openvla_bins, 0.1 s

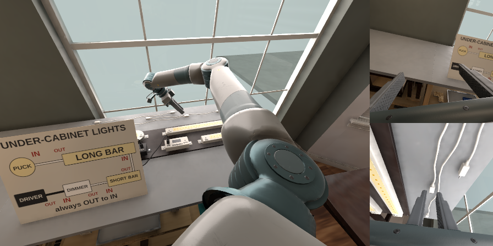R -21 -79 875, 58 52 62, -22 -64 74, 22. L -614 345 52, -23 -33 92, 88 -47 6, 128. Base. Head -50 41. Camera 571, 0 -76 -65

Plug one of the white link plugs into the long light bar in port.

134 132 132 128 128 128 43 128 128 128 128 128 128 255 128 128 128 128 128
